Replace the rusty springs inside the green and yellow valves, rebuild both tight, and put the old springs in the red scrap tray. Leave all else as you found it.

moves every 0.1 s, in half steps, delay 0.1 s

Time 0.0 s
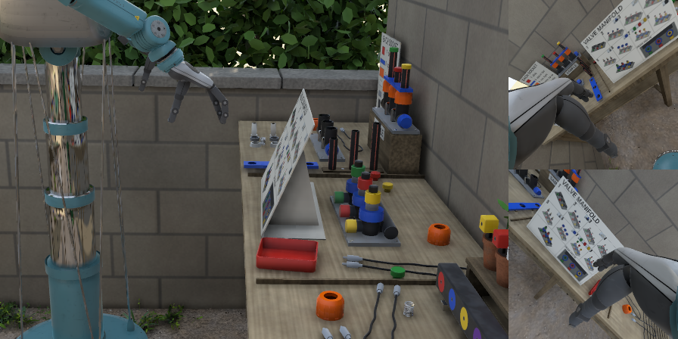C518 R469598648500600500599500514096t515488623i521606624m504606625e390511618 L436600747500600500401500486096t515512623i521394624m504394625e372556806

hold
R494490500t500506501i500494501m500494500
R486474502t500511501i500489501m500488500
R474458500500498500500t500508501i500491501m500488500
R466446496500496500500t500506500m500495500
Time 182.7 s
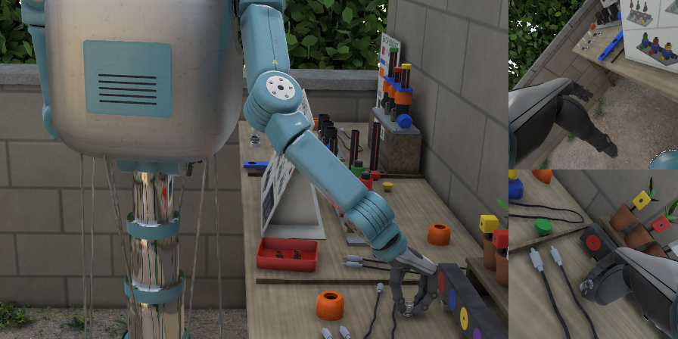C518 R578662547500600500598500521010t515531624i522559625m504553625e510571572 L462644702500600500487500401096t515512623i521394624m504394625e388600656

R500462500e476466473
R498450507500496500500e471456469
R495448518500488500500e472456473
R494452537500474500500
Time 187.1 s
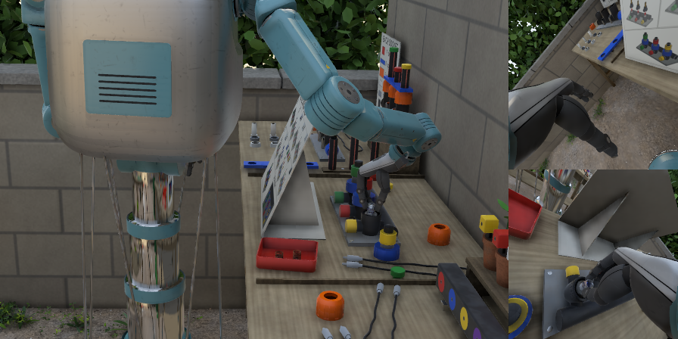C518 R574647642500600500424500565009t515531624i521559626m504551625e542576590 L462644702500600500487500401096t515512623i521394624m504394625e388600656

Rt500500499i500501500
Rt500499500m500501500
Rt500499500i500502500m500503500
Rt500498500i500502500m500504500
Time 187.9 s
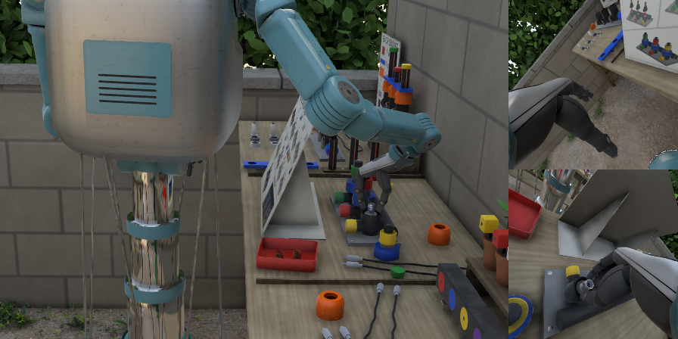C518 R574647642500600500424500565025t515524624i521567626m504562625e542576590 L462644702500600500487500401096t515512623i521394624m504394625e388600656

Rt501502500i500501500m500504501
R500484500
R500464500
R500456500
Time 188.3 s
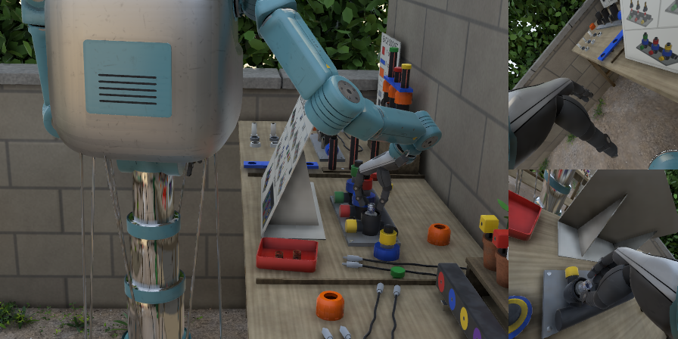C518 R574645642500600500424500565029t515525624i521569625m504569625e541576589 L462644702500600500487500401096t515512623i521394624m504394625e388600656

R500458500
R501470502
R500486500
hold
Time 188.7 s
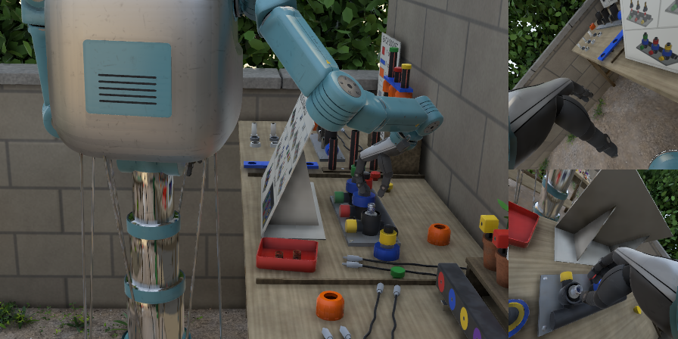C518 R574638642500600500424500565029t515525624i521569625m504569626e542573586 L462644702500600500487500401096t515512623i521394624m504394625e388600656

hold
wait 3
R501502502
hold
hold
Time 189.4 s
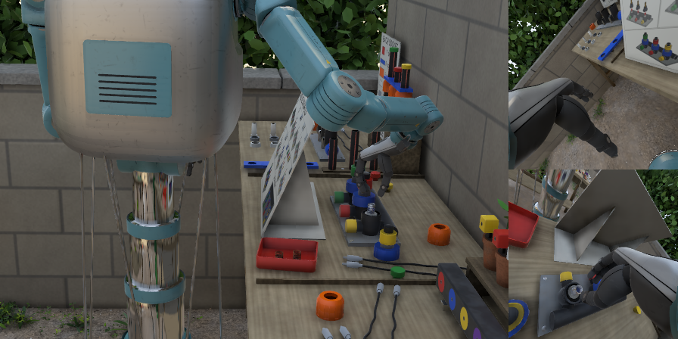C518 R574637642500600500424500565029t515525624i521569625m504569626e542573586 L462644702500600500487500401096t515512623i521394624m504394625e388600656

hold
R504498484500492500500t500496500i500504500m500504500
R508500462500484500500t500490500i500509500m500510500
R513504436501474502500t500485500i500514500m500515500
R518508414501466502500t500482500i500517500m500517500
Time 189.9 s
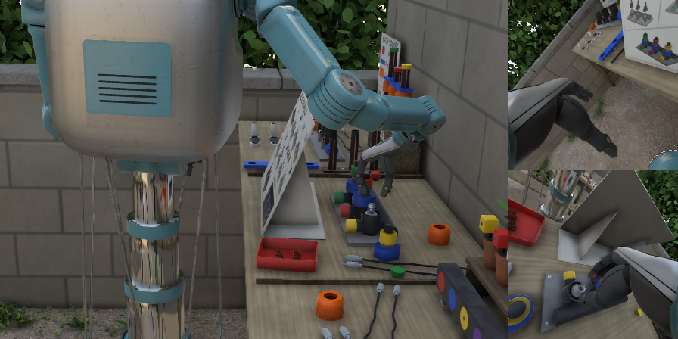C518 R574637640500600500421500562032t515523624i521571625m504571626e543572586 L462644702500600500487500401096t515512623i521394624m504394625e388600656

R520510407500464500500t500485500i500515500m500515500
R518514414499466498500t500490500
R511512437499474498500
R506508461498484501500
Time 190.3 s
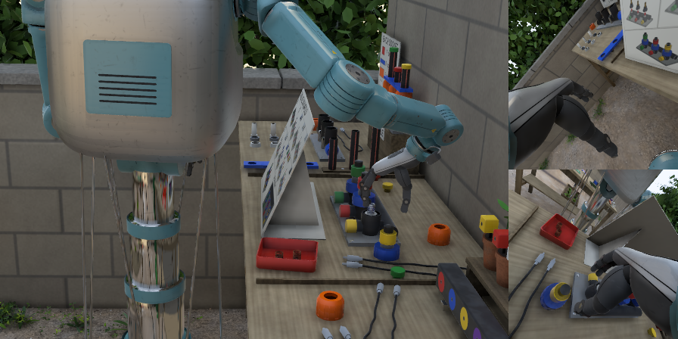C518 R578640620500600501408500538073t515503624i521591626m504591626e546566583 L462644702500600500487500401096t515512623i521394624m504394625e388600656

R503506481
hold
R499500498
R500500500500498500500
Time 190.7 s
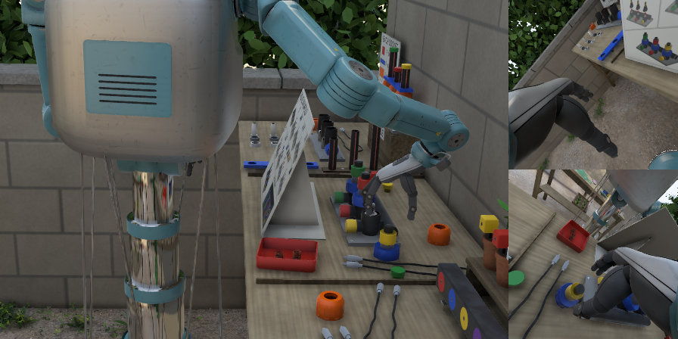C518 R579641614500600500405499532076t515501624i521592626m504593626e546565583 L462644702500600500487500401096t515512623i521394624m504394625e388600656

hold
hold
R500514500
R499534498
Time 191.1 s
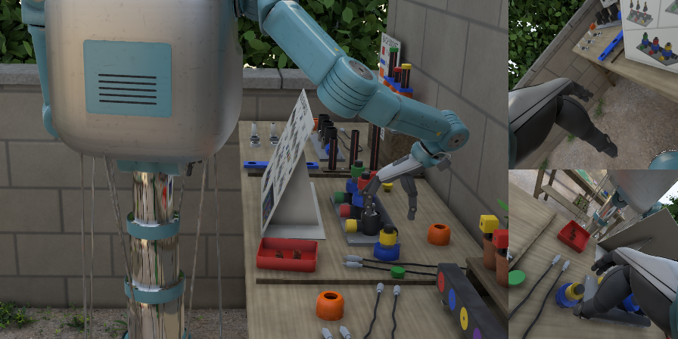C518 R579641614499600500405499531076t515501624i521592626m504593626e547565583 L462644702500600500487500401096t515512623i521394624m504394625e388600656

R502558499
R502572499t500503500i500498500m500498500
R500570500t500506500i500497500
R500558500t501521499i500488500m500494499
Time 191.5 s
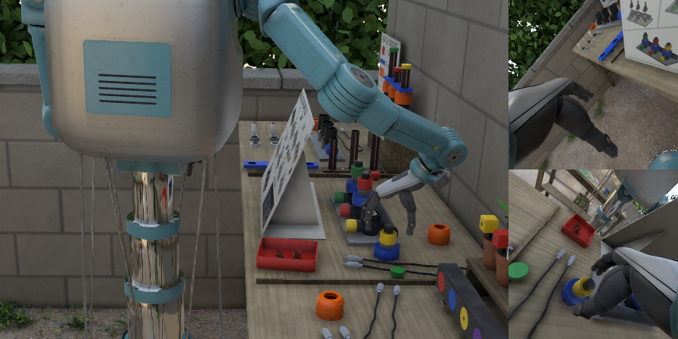C518 R579652614499600500405499531076t515502624i521592625m504592626e548570589 L462644702500600500487500401096t515512623i521394624m504394625e388600656

R500542500t500504500i500498500m500499499
R500530500t500496500i500502500m500499500
R500518500t499489500i500505500
hold
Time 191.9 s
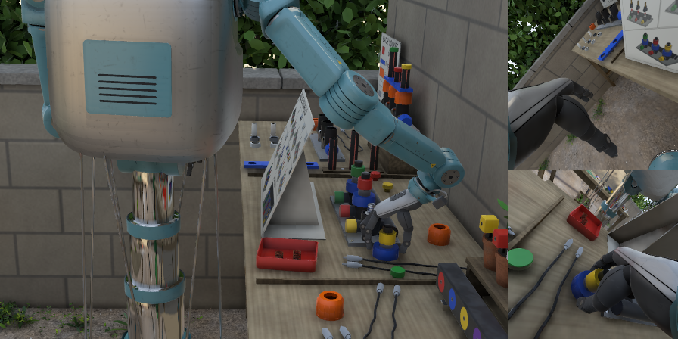C518 R579661614499600500405499531060t516513624i521586626m504589625e549574596 L462644702500600500487500401096t515512623i521394624m504394625e388600656

Rt500498500
Rt500504500i500498500m500497500
Rt500510500i500493500m500492500
Rt500512500i500489500m500488500
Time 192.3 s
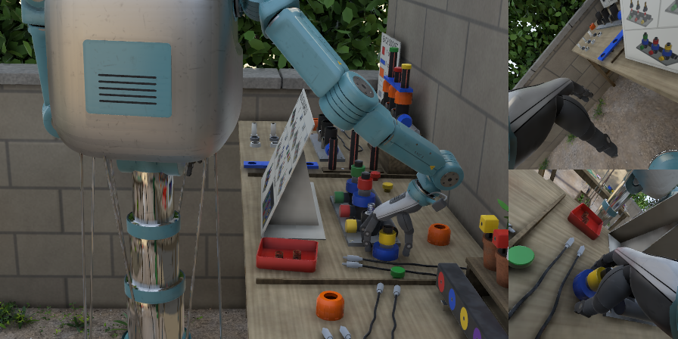C518 R579663614500600500405499531069t515505624i521589626m504589625e549575596 L462644702500600500487500401096t515512623i521394624m504394625e388600656

Rt500501500i500500499m500499500
Rt501511499i500494499m500497499
Rt502529494i499483498m500493498
Rt504545485i499470494m501484496
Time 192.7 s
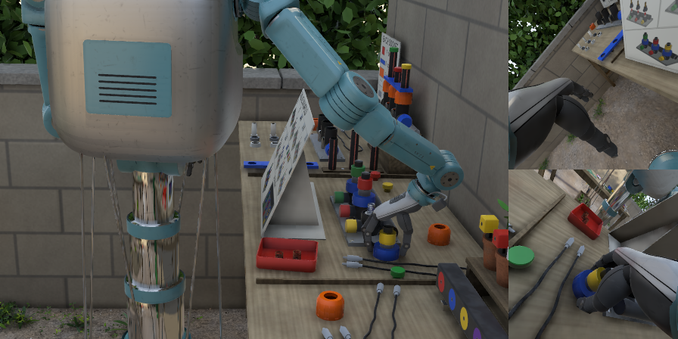C518 R579663614500600500405499531053t515514624i521583625m504582625e549575596 L462644702500600500487500401096t515512623i521394624m504394625e388600656

Rt504545484i499469493m501484496
Rt505545483i499466491m501481495
Rt504544484i499467492
Rt504539487i499471494m500483496
Rt503532491i499476496m500487497
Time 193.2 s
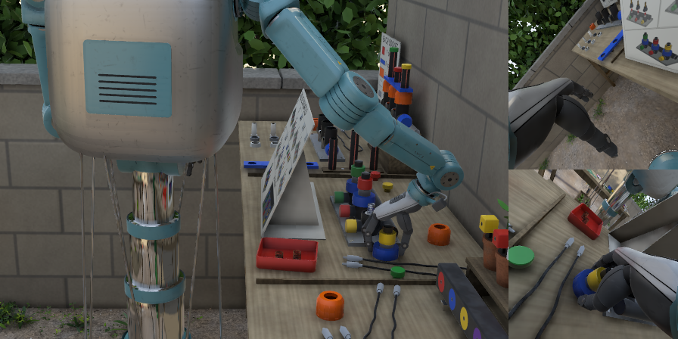C518 R579663614499600500405499531050t515516624i522582625m504581625e549575596 L462644702500600500487500401096t515512623i521394624m504394625e388600656

Rt502525494i499482497m500490498
R500498500t501518497i499487499m501493499
R500484500t501510499i499492500m501495500
R500470500t501508500i499493500m501496500
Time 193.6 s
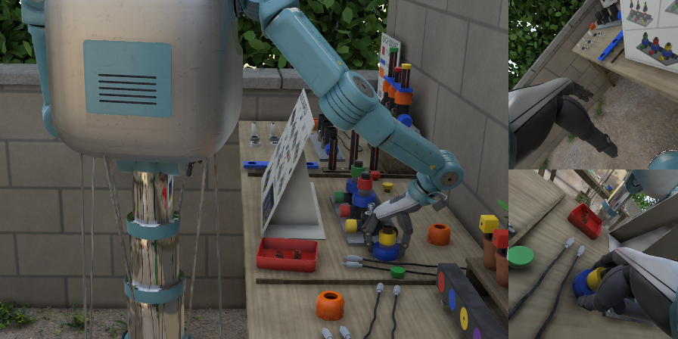C518 R579663614500600500405499531051t515515624i521582625m504580625e549575596 L462644702500600500487500401096t515512623i521394624m504394625e388600656

R500456500t501513498i499491499m500495499
R500446500500498500500t502522496i499486498m500493498
R497444505500486500500t503535491i499478496m500488497
R496448509500472500500t504546484i499470493m501484496
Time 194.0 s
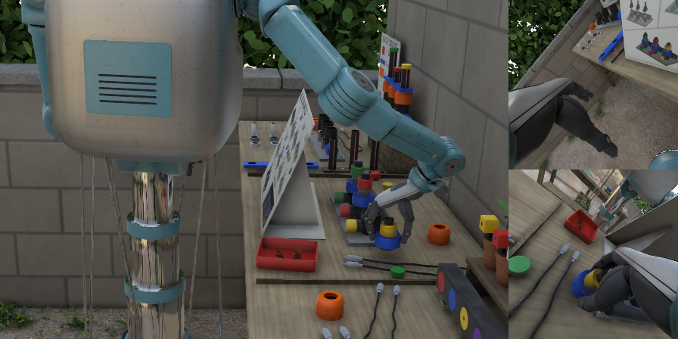C518 R579654614500600500405500530052t515514624i521581625m504580625e548571590 L462644702500600500487500401096t515512623i521394624m504394625e388600656

R498444515500456500500
R497438519500446500500t504543485
R495442528501442502500t503539488i500473494m501486497
R494450539501442502500t502533491i500477495m500488497
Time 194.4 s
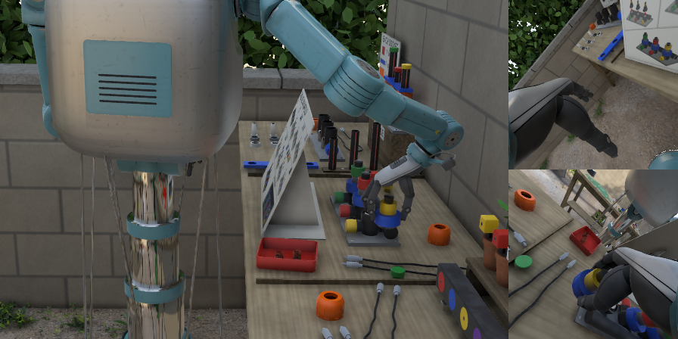C518 R579642617500600500400500501050t515515624i521581625m504580625e551564586 L462644702500600500487500401096t515512623i521394624m504394625e388600656

R492460548500442500500t502525494i499483497m500491498
R490470555500440500500t501518497i499488499m500493499
R486476556501440502500t501514498i499491499m500495499
R483480552501440502500t501511499i500492500m501496500
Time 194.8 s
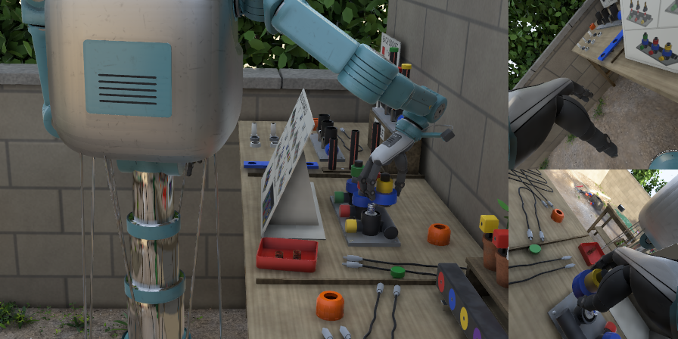C518 R577633627500600500409500458051t515515624i521581625m504580625e558559590 L462644702500600500487500401096t515512623i521394624m504394625e388600656

R486488545500444500500t501513498i500491499m501495499e537478537
R488500539500448500500t502522496i499486498m501493498e543466542
R492512531501456502500t503534492i499478496m500488497e537472544
R497520526501464502500t504544486i499472493m500485496
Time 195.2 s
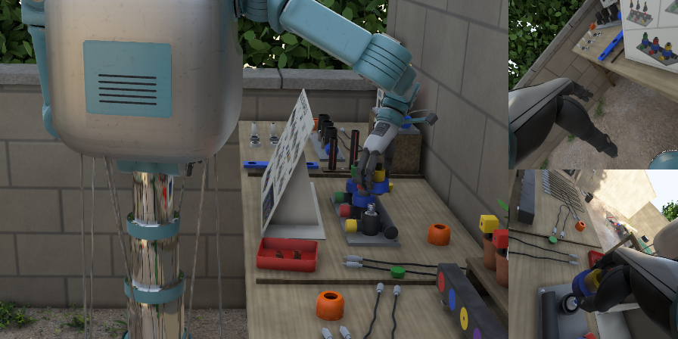C518 R574631637500600500435500424052t515514624i522581625m504580625e566554599 L462644702500600500487500401096t515512623i521394624m504394625e388601656

R501520518502474499500
R503518510502482499500t504542487
R502510506500490500500t504538489i499475495m501487497
R501504502t503533492i499479496m500489498
